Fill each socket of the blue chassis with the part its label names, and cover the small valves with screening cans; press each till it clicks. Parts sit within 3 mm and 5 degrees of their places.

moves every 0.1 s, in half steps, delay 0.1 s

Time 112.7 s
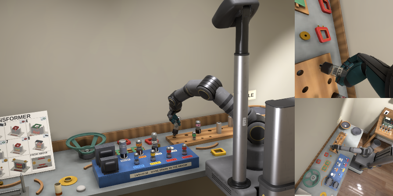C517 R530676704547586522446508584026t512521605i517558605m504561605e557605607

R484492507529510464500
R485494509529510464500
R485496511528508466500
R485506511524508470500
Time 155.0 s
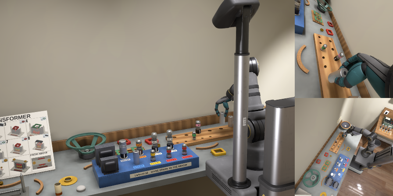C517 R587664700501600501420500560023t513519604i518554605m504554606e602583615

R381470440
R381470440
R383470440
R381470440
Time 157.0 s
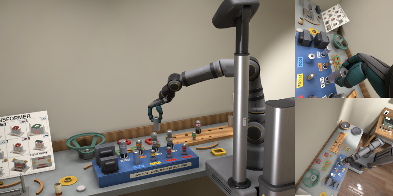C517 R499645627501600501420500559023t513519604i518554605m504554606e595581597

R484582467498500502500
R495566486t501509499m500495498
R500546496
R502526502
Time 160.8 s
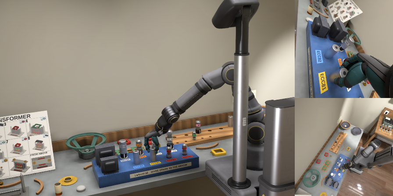C517 R495677621502600499420502560027t514517605i518556606m503556606e582585601

R502480502500500502500t500494500i500508500m500509500
R500462502t499497500
R494454506t499499500
R487460513502500502500
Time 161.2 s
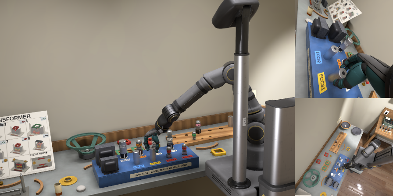C517 R495674621501600500420501560038t513512605i518563606m503563606e583584601

R480476522t500501500
R476492524
R483508519
R493518511
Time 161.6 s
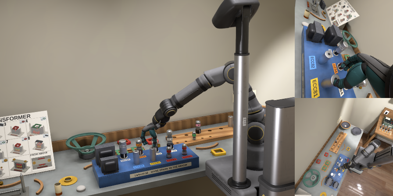C517 R491669624501600500420500560039t513513605i518564606m503565606e582585602

R500524504
R502528500e486506495
R502536502t500501500e483508493
R502540504t500502500
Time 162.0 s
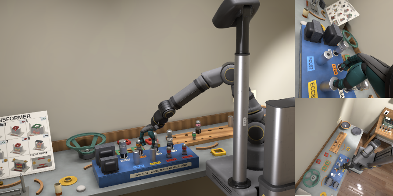C517 R490671624500600500420500560040t513512605i518564606m503565606e581585602

R504542504
R504542506502500500500
R502540506
Rt503500502
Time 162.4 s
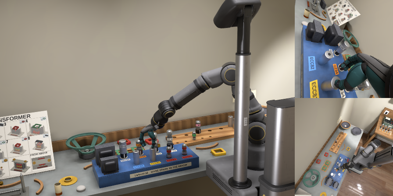C517 R491671624501600498419502559037t511515603i518564606m503565606e580586602

hold
R503536508t504496502i500503500m500503500
R503516508t504491502i500507500m500507500
R503490508t504489502
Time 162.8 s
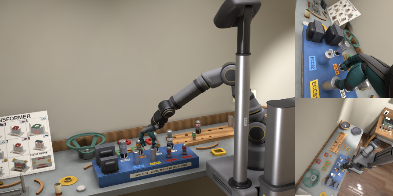C517 R491671624501600498419502559039t511515603i518566606m503566606e580586602

R511454515t504488502
R524420524504498504500t502488500
R549414547502496504500t499498499
R571436567500494502500t498502499
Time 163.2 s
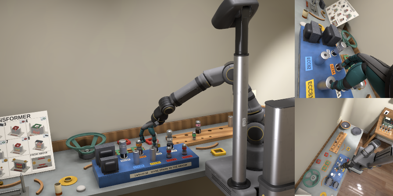C517 R493663627501600500419501559056t515503605i518571606m503572606e588583601

R588468584500494500500t498504500
R597490591500494500500
R599504595500494500500
R599510597500494500500
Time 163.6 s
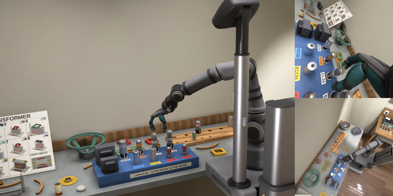C517 R506657639500600500418500557052t513507605i518571606m503572606e596581599

R599512597502492500500
R599514595502492500500
R599512595500492500500
R599512595500492498500
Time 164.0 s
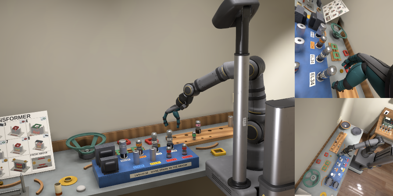C517 R523659656500600500415500553052t513507605i518571606m503572606e602580598

R599514595500492498500
R599514595500492500500
R599514595500490500500
R599514595502490500500
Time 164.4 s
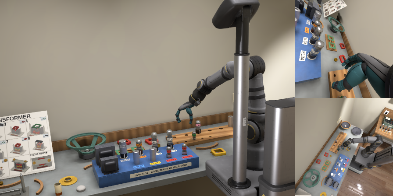C517 R543662675500600499413500549052t513507605i518571606m503572606e601581605

R599514595502490500500
R599512593502492500500
R601512591500492500500
R605514589500494498500
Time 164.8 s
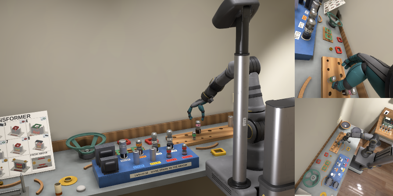C517 R558664689500600500410500544052t513507605i518571606m503572606e600583613

R608514584500492498500
R610514580500492500500
R612512576500492500500
R615514572500494500500
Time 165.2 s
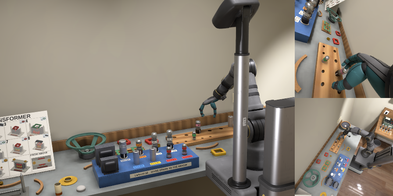C517 R579666706500600500408500539052t513507605i518571606m503572606e603590629

R617514568502494500500e527552570
R619514566502494500500
R619514564502494500500
R617518562500496500500
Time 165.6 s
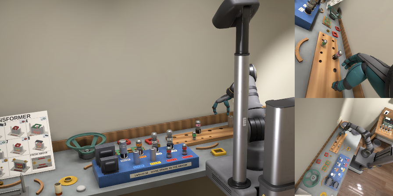C517 R600669719500600500406500535052t513507605i518571606m503572606e609600641

R602526553500496500500
R581532542
R550532524
R523528510
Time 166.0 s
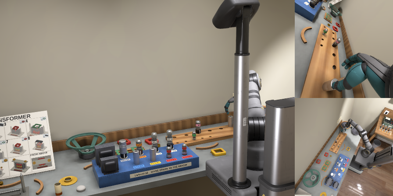C517 R617673728500600500406500533052t513507605i518571606m503572606e617613650

R504520504
R500514502
hold
hold
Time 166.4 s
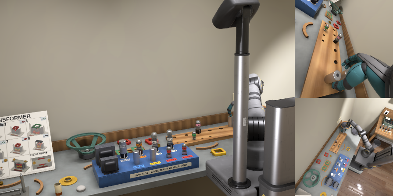C517 R619677728500600500406500533052t513507605i518571606m503572606e618615651

hold
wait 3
R498500498
R498500496
hold
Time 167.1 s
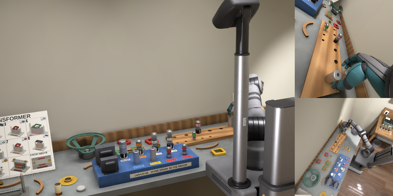C517 R619677728500600500406500533052t513507605i518571606m503572606e618614651

hold
hold
R498518502t499501500i500498500m500497500
R498536502t499503500i500496500m500495500
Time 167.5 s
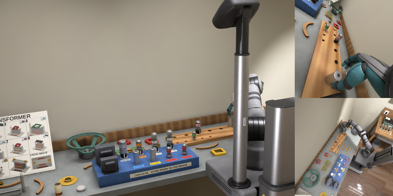C517 R618678728500600500406500533051t513507605i518571606m503571606e618614651

R498546502m500495500
R500540502t500503500i500496500m500494500
R500526500t500503500i500495500m500494500
Rt500503500i500495500m500494500
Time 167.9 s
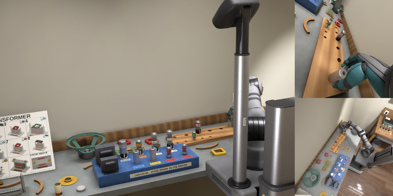C517 R618685728500600500406500533042t513511605i518566606m503564606e618617652

Rt500504500i500494500m500494500
Rt500504500i500494500m500494500
Rt500505500i500493500m500494500
Rt500505500i500493500m500494500
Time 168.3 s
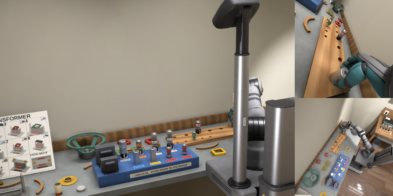C517 R618686728500600500406500533030t513515605i518558606m503557606e618617652

Rt500506499i500493499m500494499
R500496500t500506499i500493499
R498478498t500502499i500498499m500498499
R489456491500498500500t500507499i499497499m501497499
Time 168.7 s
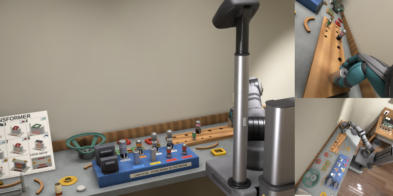C517 R618685728500600500406500533024t513517605i518553606m503554606e618617652

R468442470t501511498i499495498m501496498
R444440446500496500500
R422450425500494500500
R412464414498492500500t500510498i500495499e451412429
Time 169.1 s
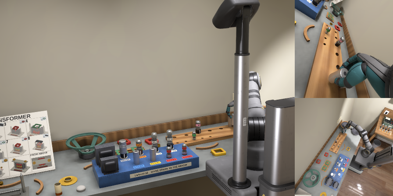C517 R610675721500600501405500531023t513518605i518553605m504553605e613604644

R407474408498492500500m500496499e455424427
R407478408498492500500
R407480408500490500500
R407480408498490500500
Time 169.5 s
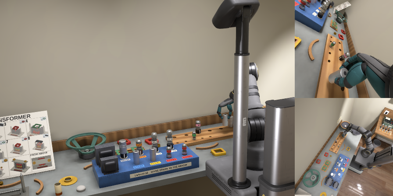C517 R593671704500600501404500527023t513518604i518553605m503554606e606591631

R405480409498490500500
R405480409498492500500
R405480409500492500500
R407480408500490500500
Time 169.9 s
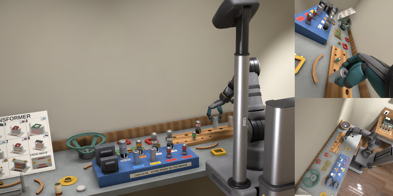C517 R577667688500600501402500522023t513518604i518553605m503554606e604584616

R407480408498490500500
R407480410498490500500
R407480410498490500500
R407480410500490502500
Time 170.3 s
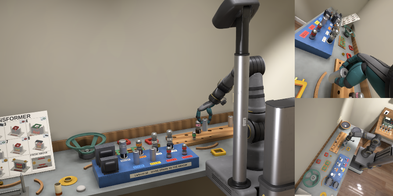C517 R560664671501600500401501516023t513518604i518553605m503554606e604580604

R407480410500490502500
R407480410498492502500
R407480408498492500500
R407480408498492500500
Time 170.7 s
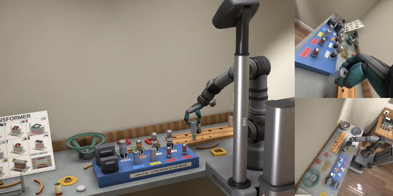C517 R543660655500600500401500510023t513518604i518553605m503554606e606580595

R407478410500492500500
R407480410500492502500
R407482410500492502500
R409486412498492502500
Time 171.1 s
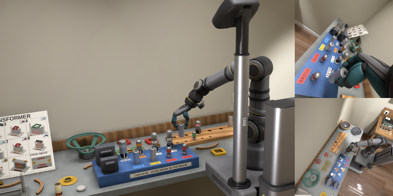C517 R526657639500600501400500505023t513518604i518553605m503554606e606580592

R422496425
R440508440498496500500
R463518465
R485524485
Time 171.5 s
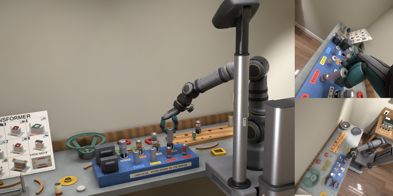C517 R515658627501600500400501503023t513518604i518553605m503554606e603580594

R498520498
R502514502
hold
hold
